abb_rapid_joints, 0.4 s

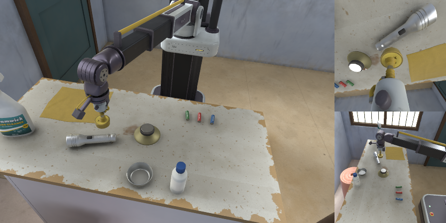R joints 13 95 179 179 0 -95 -13, 864 -184 88, 0 0 -100, 0 -100 0, 0. Torso joints 524. Camera 1349 89 636, -72 -8 -69, -17 98 6
MoveAbsJ [12.8,95.3,178.8,178.8,0.2,-95.2,-12.8], vmax, fine, tool0;
g_MoveTo 0.0;
Set_torso [523.8];

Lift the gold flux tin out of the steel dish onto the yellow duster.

MoveAbsJ [19.7,95.6,157.8,157.8,0.1,-95.5,-19.7], vmax, fine, tool0;
